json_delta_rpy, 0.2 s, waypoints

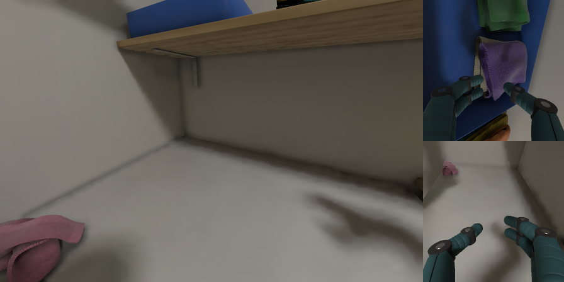R 451 -226 981, 16 80 -58, 99 -11 12, 35, tips 0 -26 146, 12 25 146, -12 26 147. L 646 256 1267, 62 1 -79, 79 0 62, 32, tips 0 25 146, 12 -24 147, -12 -24 146. Base. Head 26 24. Camera 191 40 1074, 82 40 -41, 43 -90 0

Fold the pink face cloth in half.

{"right": {"thumb": {"thumb_x": 0.0, "thumb_y": -0.1, "thumb_z": 0.0}, "index": {"index_x": 0.0, "index_y": 0.1, "index_z": -0.1}, "middle": {"middle_x": 0.0, "middle_y": 0.3, "middle_z": 0.0}}, "left": {"position": {"x": -2.2, "y": 0.2, "z": 4.9}, "rotation": {"roll": 0.2, "pitch": 0.7, "yaw": 0.0}, "thumb": {"thumb_x": 0.0, "thumb_y": -0.1, "thumb_z": 0.1}, "index": {"index_x": 0.0, "index_y": 0.1, "index_z": 0.1}, "middle": {"middle_x": 0.0, "middle_y": -0.1, "middle_z": 0.0}}, "base": {"forward": -0.2, "left": -0.1, "turn_left": 0.0}}
